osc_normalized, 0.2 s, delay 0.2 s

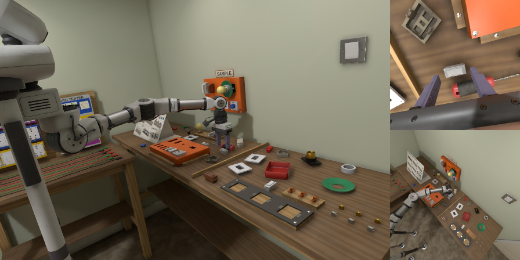R 923 -51 49, 0 1 -100, 7 100 1, 60. Base. Camera 132 -922 465, 56 78 -26, 79 -60 -13

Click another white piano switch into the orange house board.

[0.000, 0.002, -0.027, 0.000, 0.000, 0.000, -0.08, 0.000, 0.000, 0.000]
